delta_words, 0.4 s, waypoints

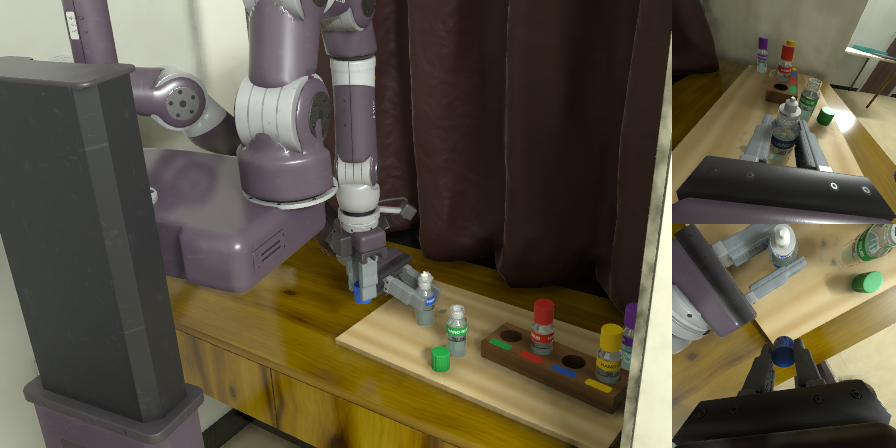R 5 655 1142, -1 100 1, 48 1 -88, 29. L 120 703 1178, 71 26 -65, -67 0 -74, 33. Base. Camera 770, -3 42 91, 100 6 0

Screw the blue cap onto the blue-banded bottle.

R right 72 up 41 away 25 tipnear 1 cw 1 close 5 L right 1 down 1 tipaway 0 close 2 B500500500
